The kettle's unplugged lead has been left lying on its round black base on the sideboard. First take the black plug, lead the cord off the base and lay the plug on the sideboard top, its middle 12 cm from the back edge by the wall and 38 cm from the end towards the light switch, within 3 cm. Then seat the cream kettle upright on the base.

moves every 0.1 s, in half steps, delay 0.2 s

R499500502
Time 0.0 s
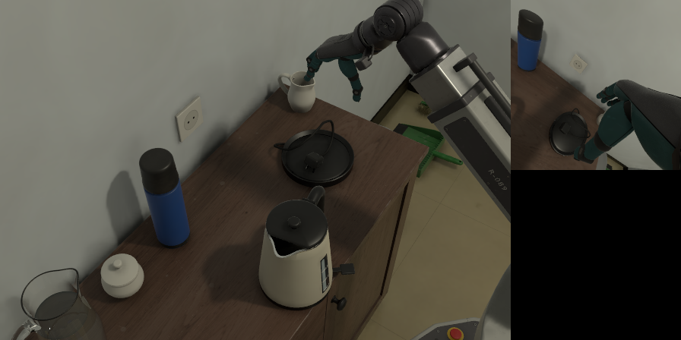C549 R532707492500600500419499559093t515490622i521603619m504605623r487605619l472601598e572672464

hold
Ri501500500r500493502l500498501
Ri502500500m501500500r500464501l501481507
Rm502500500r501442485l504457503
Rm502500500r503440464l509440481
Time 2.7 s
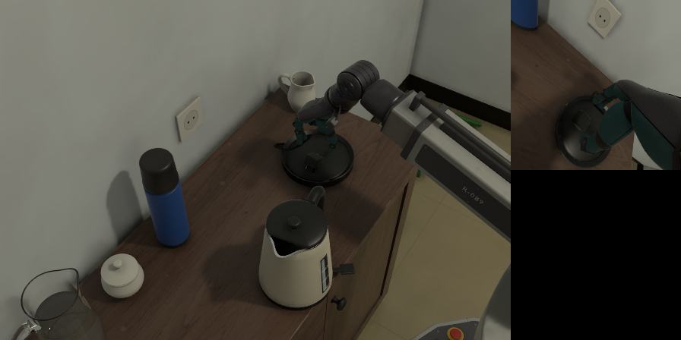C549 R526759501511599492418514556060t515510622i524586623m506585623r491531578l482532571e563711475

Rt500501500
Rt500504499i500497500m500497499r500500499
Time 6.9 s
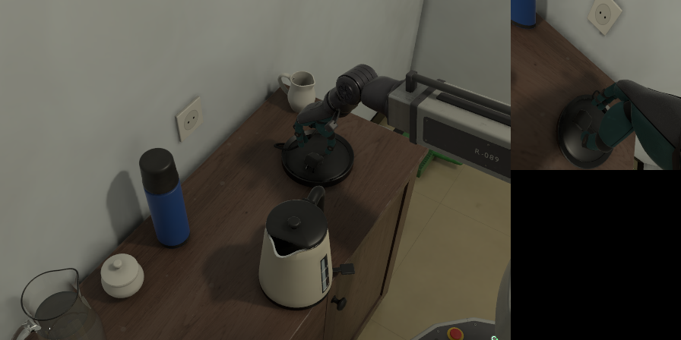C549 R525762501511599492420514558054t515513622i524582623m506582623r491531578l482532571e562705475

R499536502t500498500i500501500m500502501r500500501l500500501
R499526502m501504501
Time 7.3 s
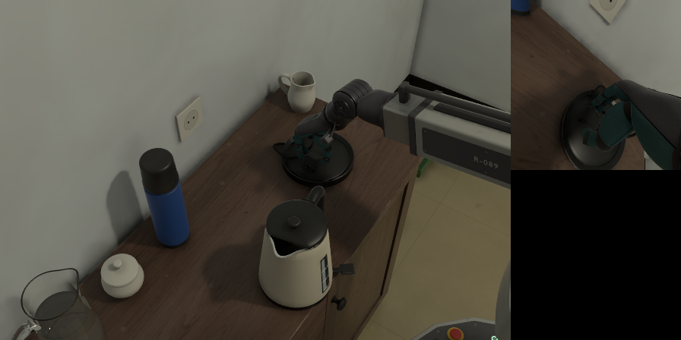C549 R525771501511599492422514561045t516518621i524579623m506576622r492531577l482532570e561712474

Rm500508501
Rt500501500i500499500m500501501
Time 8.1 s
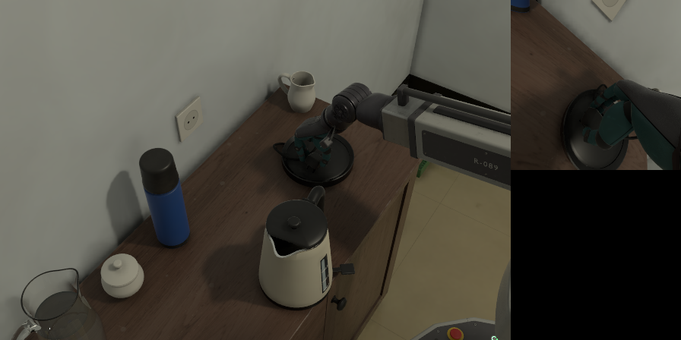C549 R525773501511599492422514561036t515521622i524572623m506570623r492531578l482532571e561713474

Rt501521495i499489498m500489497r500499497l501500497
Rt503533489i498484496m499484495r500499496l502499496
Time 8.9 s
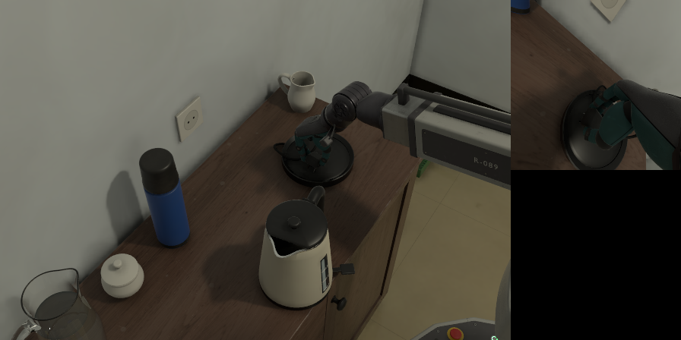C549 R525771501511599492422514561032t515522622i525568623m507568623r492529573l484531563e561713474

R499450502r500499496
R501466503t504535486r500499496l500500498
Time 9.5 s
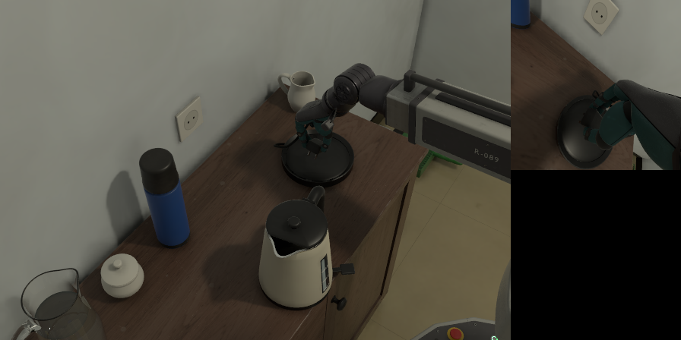C549 R525760501511599492422514561031t515522622i524568623m506568623r492528567l483530558e561703474

Ri498483496m499483494
hold
hold
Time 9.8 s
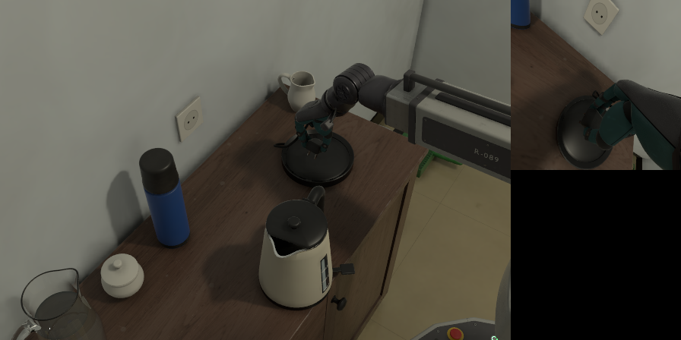C549 R525760501511599492422514561032t515522622i523568623m506568623r492528565l483531557e561703474

Rt503530490r499501498l501500500
R501500503t503529490i498483496
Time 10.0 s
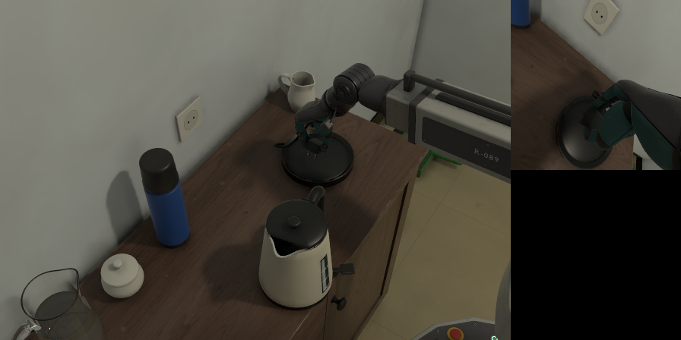C549 R525760501511599492422514561032t515522622i524568623m506568624r492528564l483531557e561703474

Rt503528491i498484496m499484494
hold
R499500502t503527491
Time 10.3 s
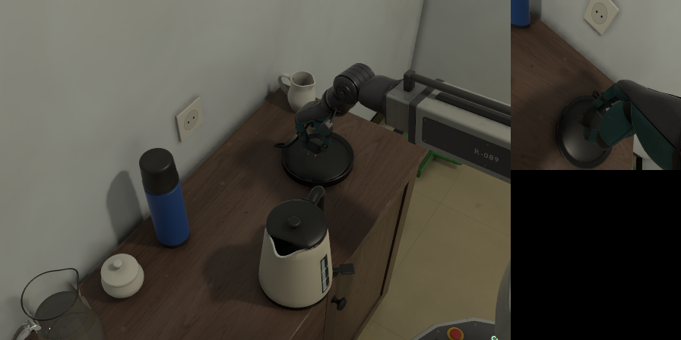C549 R525760501511599492422514561032t515522622i524568623m506568624r492529564l483531556e561703474

R494500501500504500500m500485494
R486500500500510500500t503528491
R475502498500518500500t503529490i498484496m499484493
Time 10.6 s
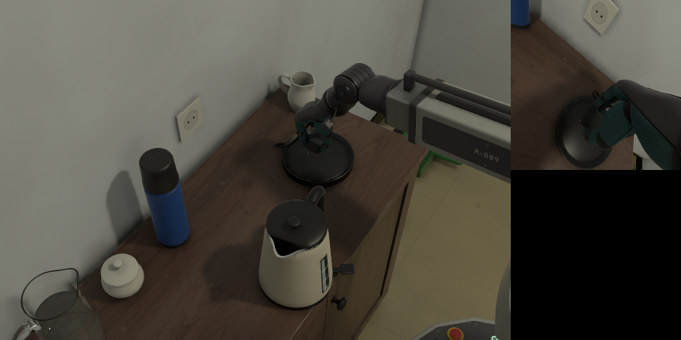C549 R525760501511599492422514561032t515521622i524568623m506568624r492529564l483531556e561703474

R460502496500528500500t503530490m499483493
R454502495500534500500i498483496
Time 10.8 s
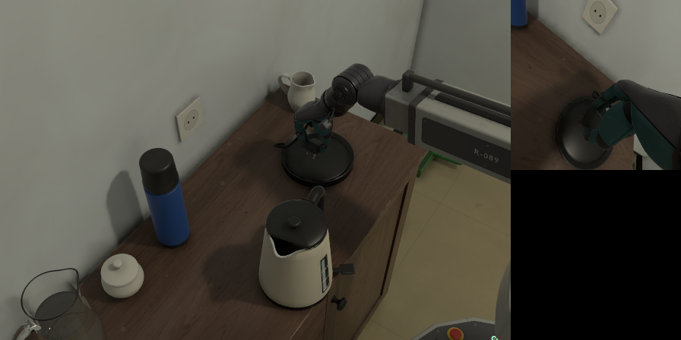C549 R524760501511599491424514563032t515521622i524568623m507568624r492529564l483531556e560703474

R449502494500536500500t503531490
R449504494500538500500i497483496
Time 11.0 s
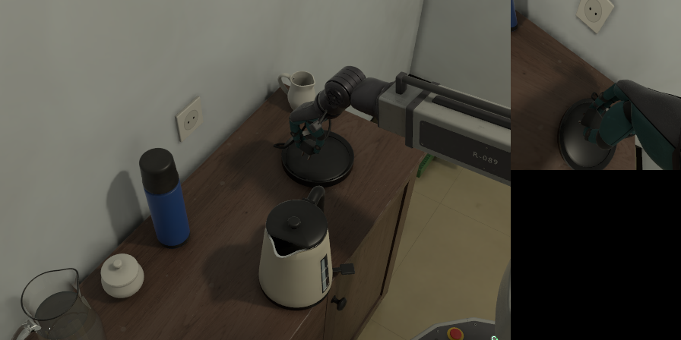C549 R521760500510599491428514568032t515521622i524568623m506568624r492529564l483531556e556703472

R449504494500538500500
R449504494500538500500
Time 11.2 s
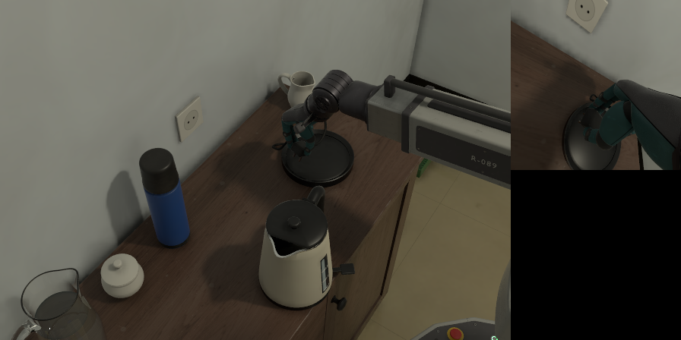C549 R515760499509599489440514578032t514521622i525567623m507568624r492529564l483531556e550703470

R449506494501538498500
R449506494501538498500t503530490i498484496m499484494
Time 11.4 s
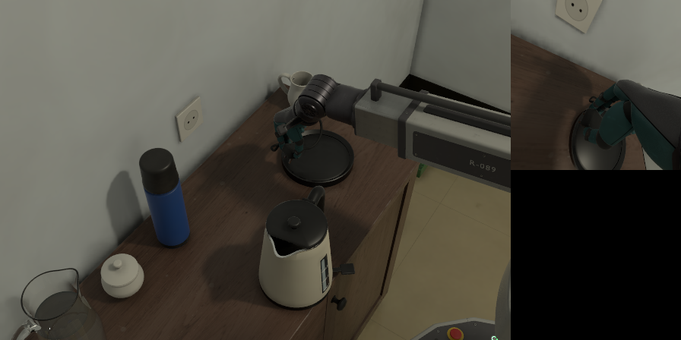C549 R509761499507599488451514586032t514521622i524567623m507568624r492529564l483531556e543704469

R449508494500538500500
R449508494500538500500
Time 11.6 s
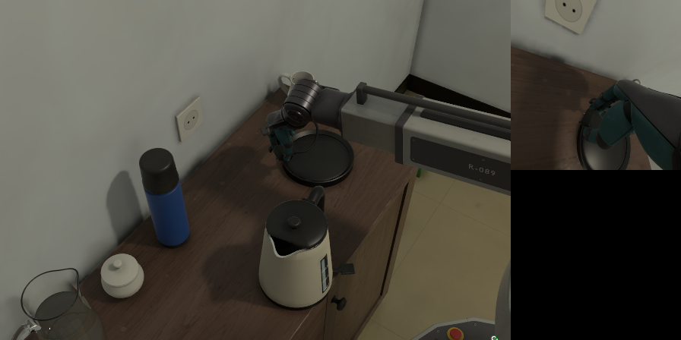C549 R504761498505599487463514592032t514521622i524567623m507568624r492529564l483531556e536705467

R451510495500538500500
R451510495500538500500
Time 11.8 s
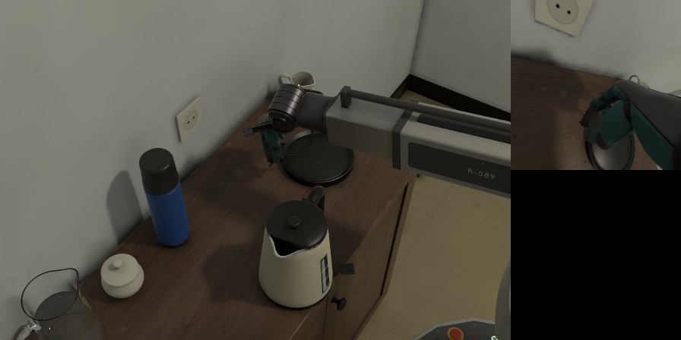C549 R499762497504599486477514596032t514521622i524567623m507568624r492529564l483531556e529705466

R452512494500538500500
R452516494500538500500
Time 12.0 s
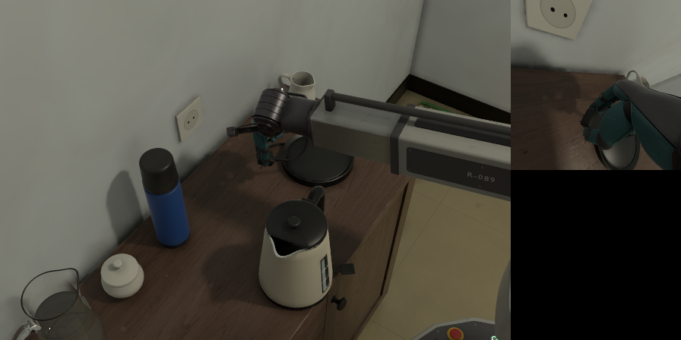C549 R495763496502599486487514598032t514521622i524567623m507568624r492529564l483531556e521706465

R452518494500536500500
R454528495500534500500
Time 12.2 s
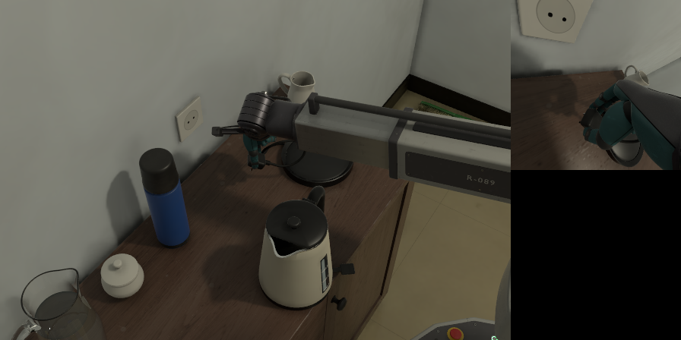C549 R488764495500599486504514599032t514521622i524567623m507568624r492529564l483531556e514707464

R457540494500530500500
R466546498500522500500
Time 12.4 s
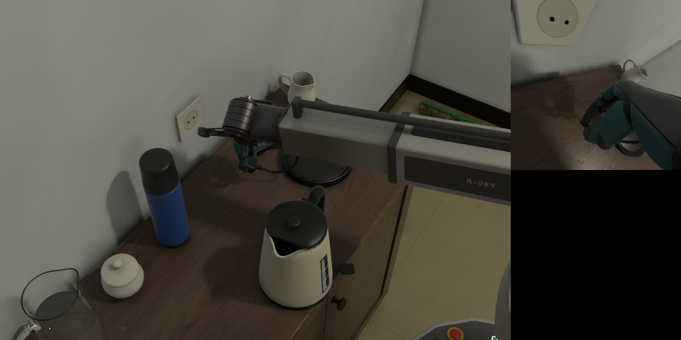C549 R483766494498599486517514598032t514521622i524567623m507568624r492529564l483531556e506709464

R479542499500512500500
R493532500
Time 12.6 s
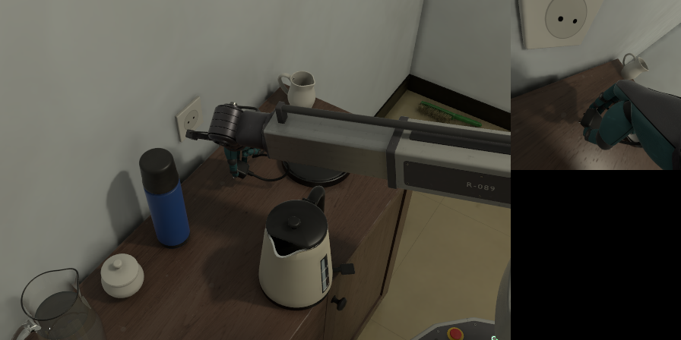C549 R479770494496599487528514595032t514521622i524567623m507568624r492529564l483531556e499713463

R499520502
R501510503
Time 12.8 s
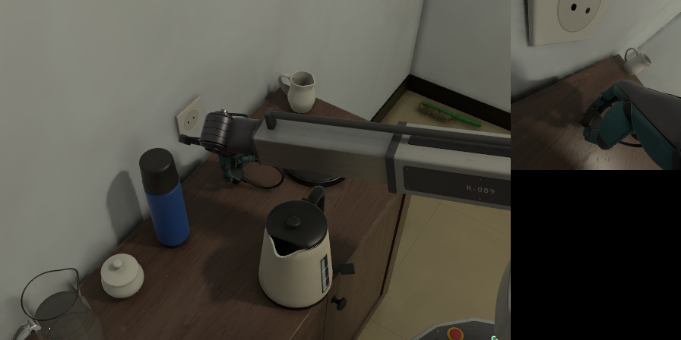C549 R476775493496599487533514593032t514521622i524567623m507568624r492529564l483531556e495717463

hold
hold
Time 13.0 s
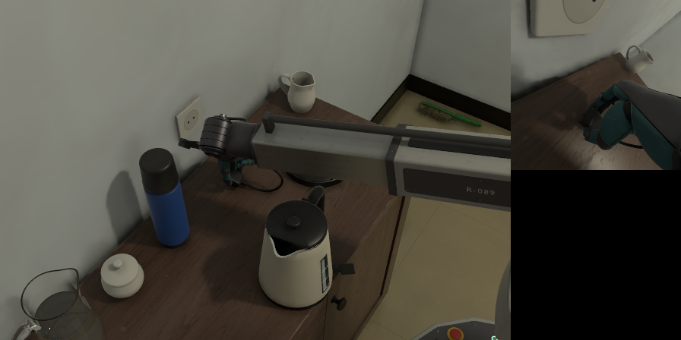C549 R476777493496599487533513593032t514521622i524567623m507568624r492529564l483531556e495719463

Rt503524493i498487497m499487495r500500499l500500501
Rt501508499i499496500m500496499l500500501
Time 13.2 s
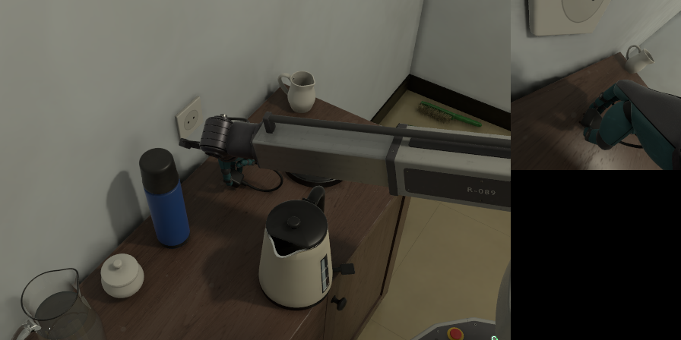C549 R476777493496599487533514593032t514521622i524567623m507568624r492529564l483531556e495719464

Rt500499500i500501500m500501500r499500500l501500500
Rr499500500l501500500
Rt500499500i500501500m500501500r500500499
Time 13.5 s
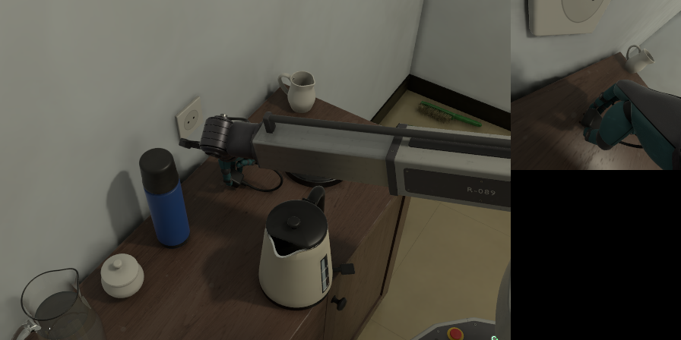C549 R476777493495599487533514593032t514521622i524568623m506568624r492529564l482531557e495719464

Rm500501500r500500499
Rt500497500i500504500m500503500
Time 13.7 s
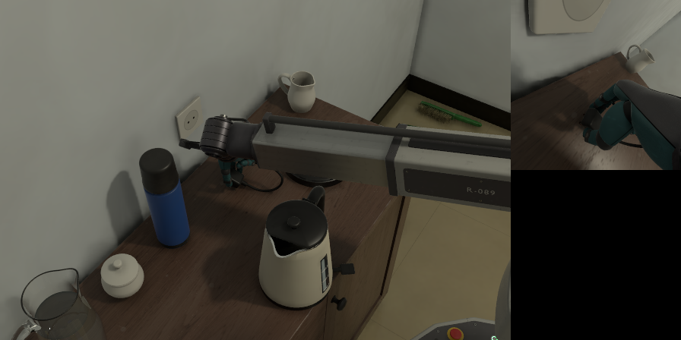C549 R476778493496599487533514593035t514519622i524569624m507569624r492528564l483531556e495719464

Rt500495500i500509499m500507500r500500503l500500504
Rt501493499i500510499m500509499r500501506l500500508
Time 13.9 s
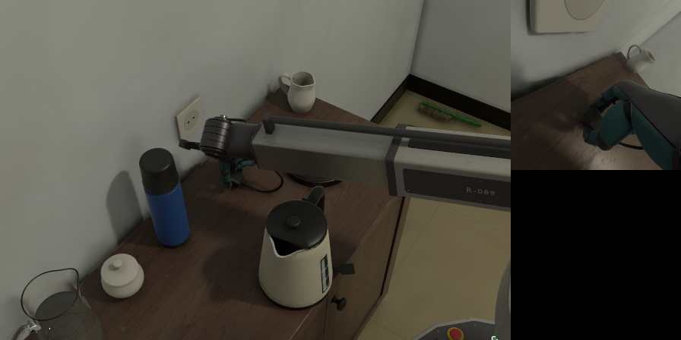C549 R476778493496599487533514593036t514519622i524569624m507570624r492528564l483531556e495720463

Rt501492499i500510499m500510499l500500506
Rt501496500r499502508l500501508
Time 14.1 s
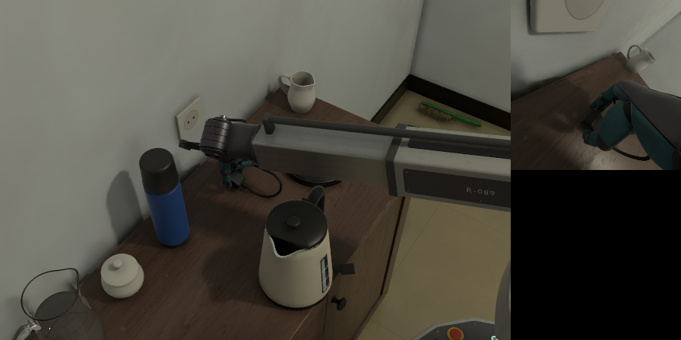C549 R476778493496599487533514593042t514517622i524573624m507573624r492528565l483531557e495720463

Rt500499500r499502506
R500498500t500502500r500502506l500501505
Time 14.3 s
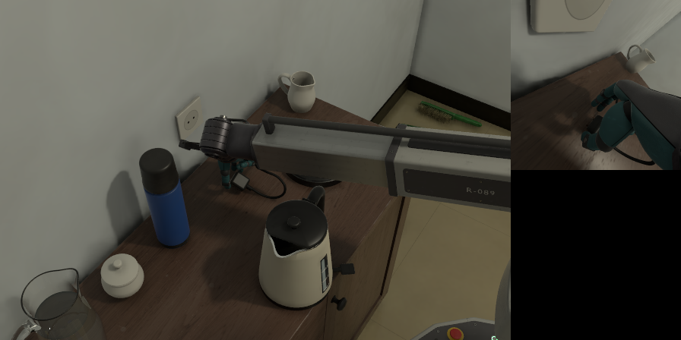C549 R476778493496599487533514593053t515512622i524580623m507579623r492529570l482530562e495720463

R500490500r500501503
R499480502l500501502
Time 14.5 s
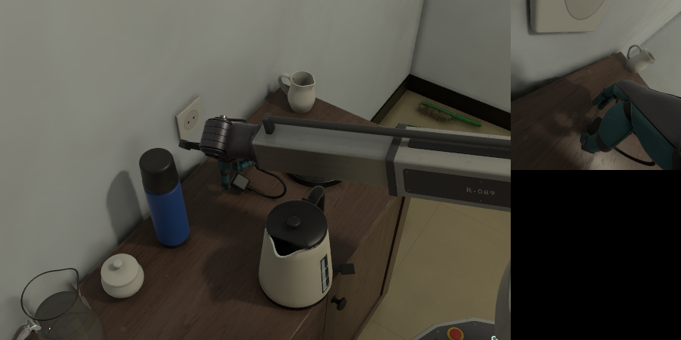C549 R476778493496599487533514593058t515510622i524583623m507583623r491530575l482531566e495720463

R501462503l500501502
R501444503l500501502
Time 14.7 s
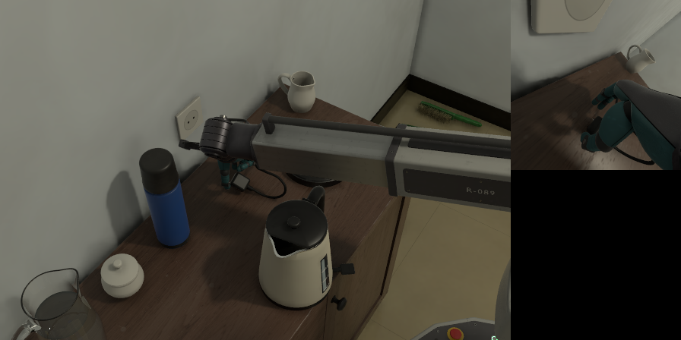C549 R476777493496599487533514593056t515512622i524583623m507583623r492531577l482531568e495719463

R502428501
R499422502
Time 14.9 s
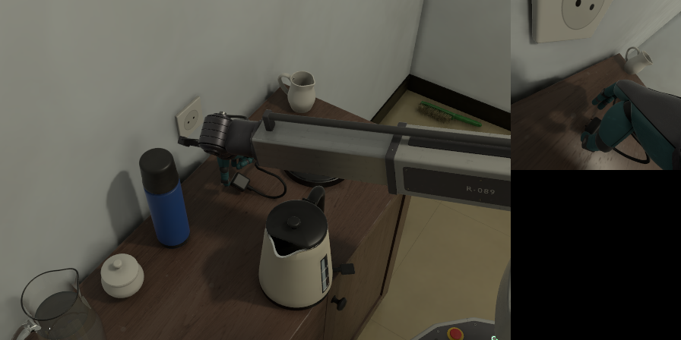C549 R476774493496599487533514593056t515512622i524583623m507583623r491531578l482532569e495716463

R501436503
R501458503
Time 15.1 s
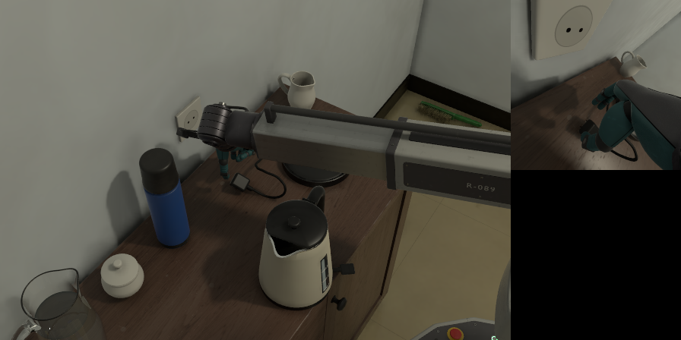C549 R476766493496599487533514593056t515512622i524583623m507583623r491531578l482532570e496710463

R501480503
hold
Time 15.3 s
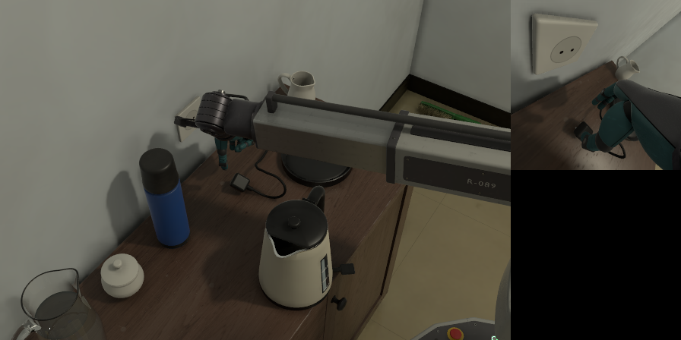C549 R476759493496599487533514593056t515512622i524583623m507583623r491532578l482532570e496703463

hold
R500502500
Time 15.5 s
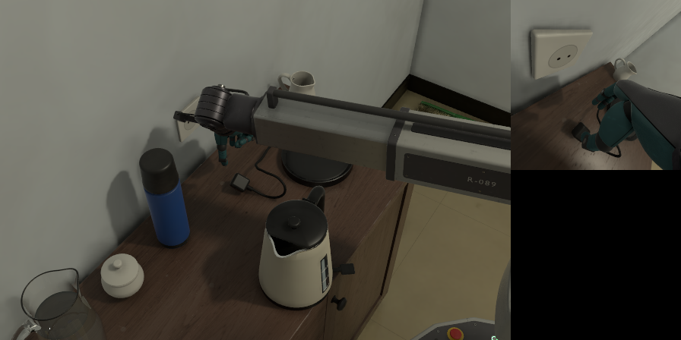C549 R476756493496599487533514593056t515512622i524583623m507583623r491532578l482532570e496701463

hold
hold
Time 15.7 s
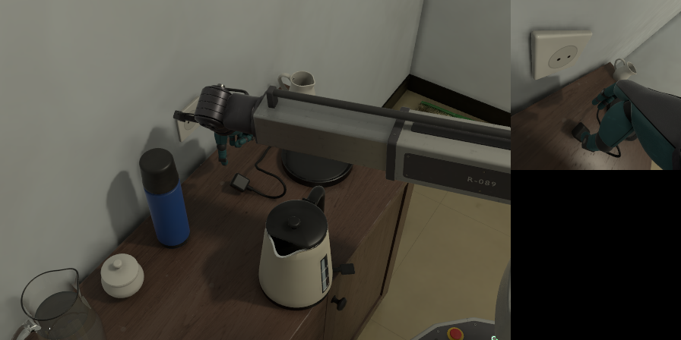C549 R476756493496599487533514593056t515512622i524583623m507583623r491532578l482532570e496701463

Rt505502501i500503500m500501500
Rt528516500i501517497m500511501r499502504l500501502
Rt549539489i502536488m499533497r496523531l497506514
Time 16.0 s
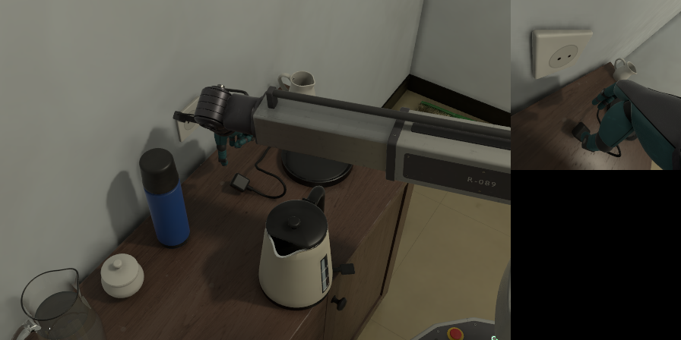C549 R476757493496599487533514593056t515512622i524583623m507583623r491532578l482532570e496701463

Rt548559471i502547474m498551486r491570538l488536531
Rt520568458i501535477m498551475r493593516l480573519
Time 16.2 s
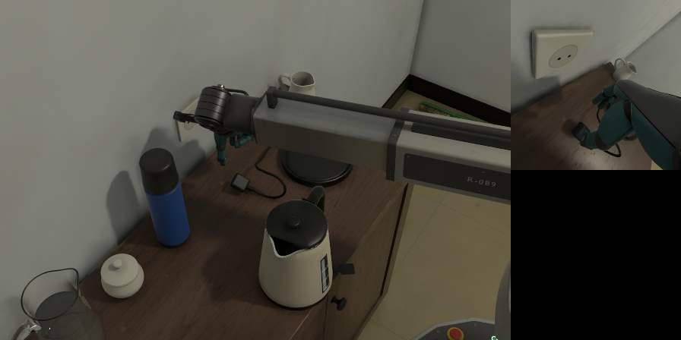C549 R476757493496599487533514593057t525516623i524589622m507586623r491532579l482533571e496701463

Rt490557460r495583483l482577494
Rt482533478i501507493l488550480
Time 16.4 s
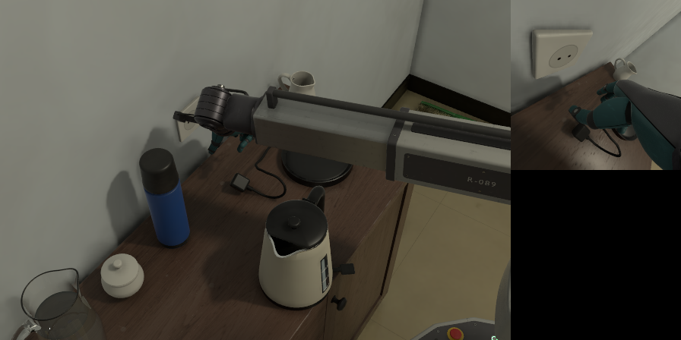C549 R476757493496599487533514593055t565548612i526619611m506616620r487557611l478542588e496701463

Rt493510491i500501499m500503497
Rt497501502i499488508m500493506r501501499
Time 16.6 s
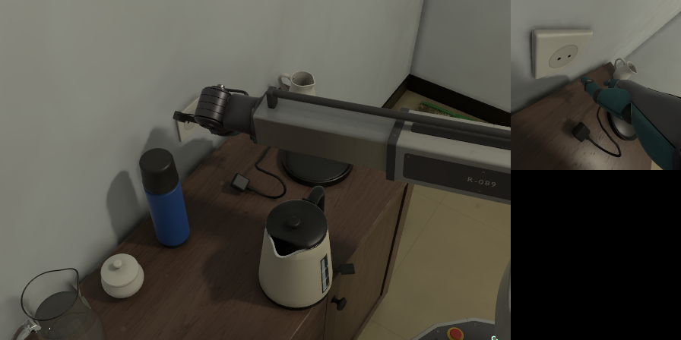C549 R476757493496599487533514593041t573582588i526634599m505641606r483612615l466587602e496701463

Rt502497503i498469515m500475516r502485511l501494505
Rt504495505i498460512m500460517r503465517l504479513
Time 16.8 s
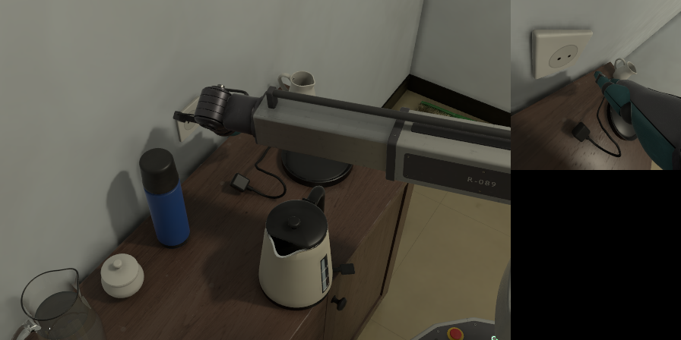C549 R476757493496599487533514593025t559603574i527638595m505648599r482639595l459618583e496701463

Rt503496503i498466504m500457509r503459513l507467513
Rt504496503i499481500m500471502r502467505l506470507
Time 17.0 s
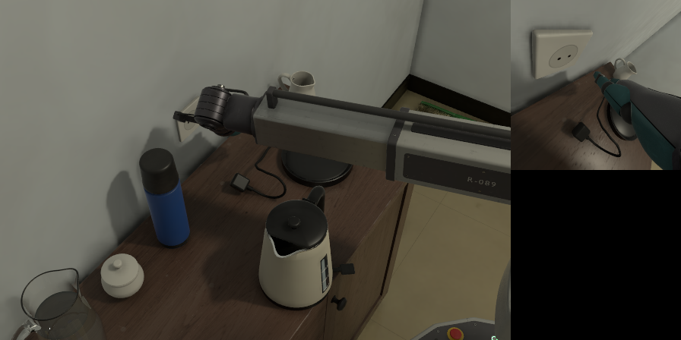C549 R476757493496599487533514593015t560601576i525623606m505638607r483635599l459618584e496701463

Ri499492499m500486499l503481502
Rm500494499r500491498l501492500
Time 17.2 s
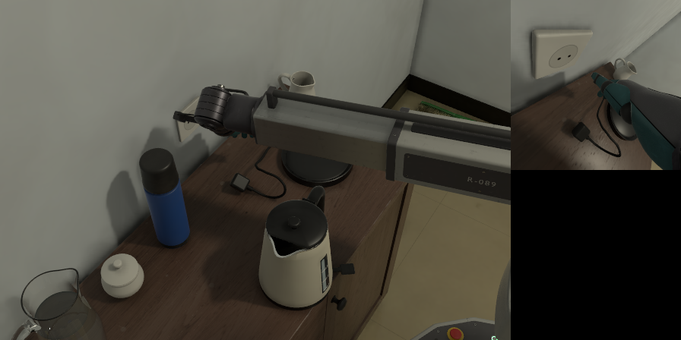C549 R476757493496599487533514593000t562598578i524597611m505608618r485607612l463598596e496701463

Rl501494499
R504496500498500503500r500497499
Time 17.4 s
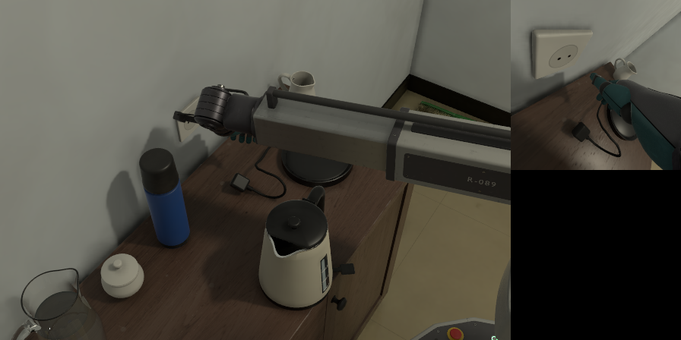C549 R476757493496599487533514593000t564596580i523590610m505595617r486592612l466582597e496701463

R511490497495496508500
R523482493493490515500
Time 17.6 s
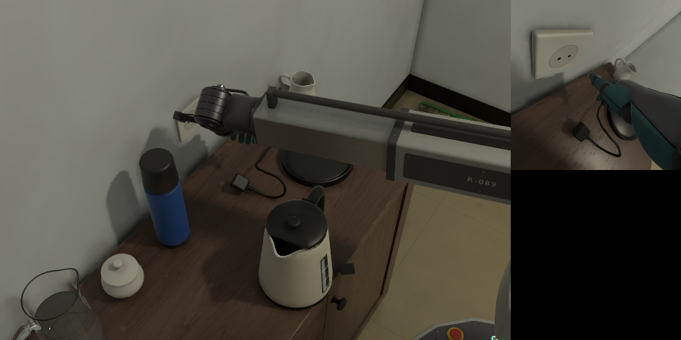C549 R476757493496599487533514593000t565596580i523589610m505593616r486588611l467579597e496701463

R534474488489484521500
R543470484485480528500
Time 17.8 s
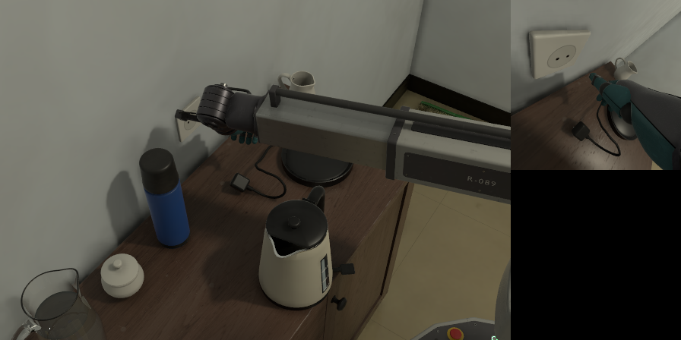C549 R476756493493599485532516593000t565596580i523589610m505592616r486587611l467576596e498700463

R548470483484480530500
R553478479485478528500
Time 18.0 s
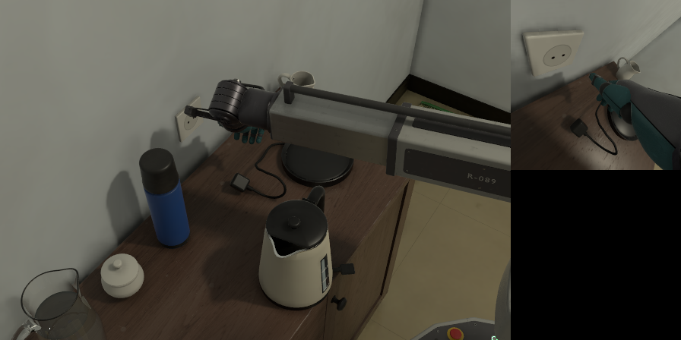C549 R479753491487597481525521594000t565596580i523589610m505592616r486587611l467576596e506697463

R558486475483476527500
R562498473483476527500
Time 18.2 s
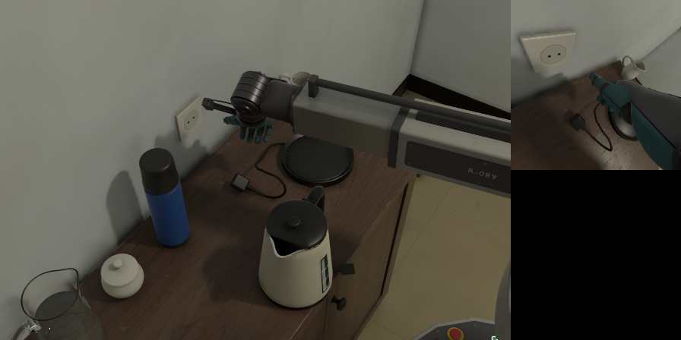C549 R484750489479594475516529594000t565596580i523589610m505592616r486587611l467576596e517694464

R566506470482474524500
R563512471483474523500
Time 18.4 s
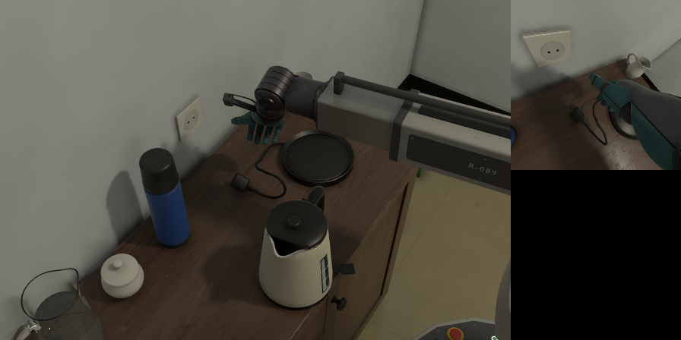C549 R488749487474592470507533594000t565596580i523589610m505592616r486587611l467576596e528693464

R556512474482474524500
R545510481482474524500
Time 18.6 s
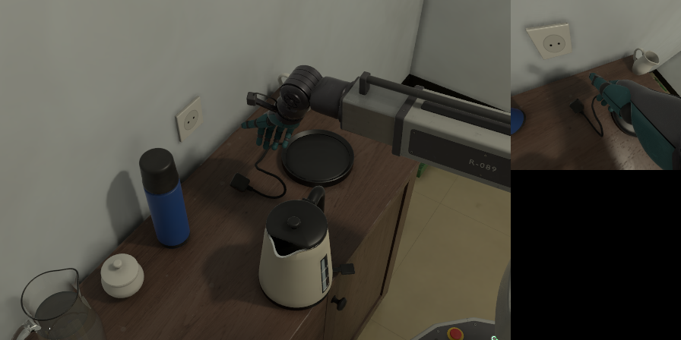C549 R496749482468586459492540591000t565596580i523589610m505592616r486587611l467576596e539695464

R535508486482476524500
R524504489483476527500
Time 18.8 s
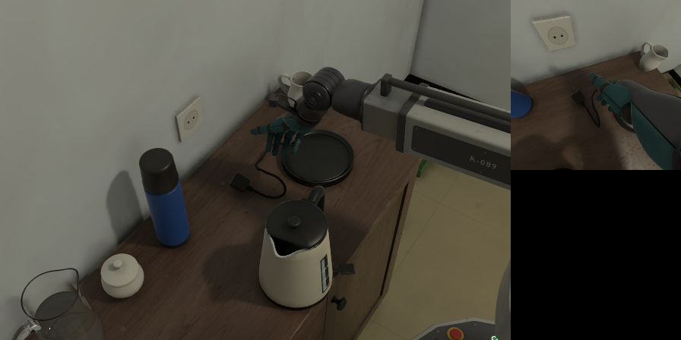C549 R502750479465580451480544587000t565596580i523589610m505592616r486587611l467576596e549697465

R517502492485478528500
R512500496484478530500
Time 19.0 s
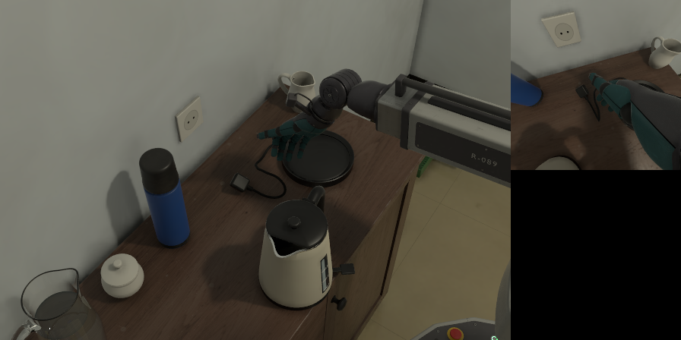C549 R506750477463574444468547582000t565596580i523589610m505592616r486587611l467576596e556700467

R510502499484480530500
R506500501487480532500
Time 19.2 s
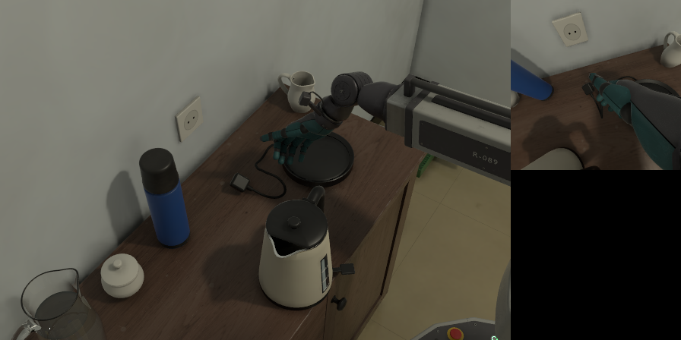C549 R508750476461567437457547577000t565596580i523589610m505592616r486587611l467576596e561702470

R506500501489482533500
R510500504489482533500
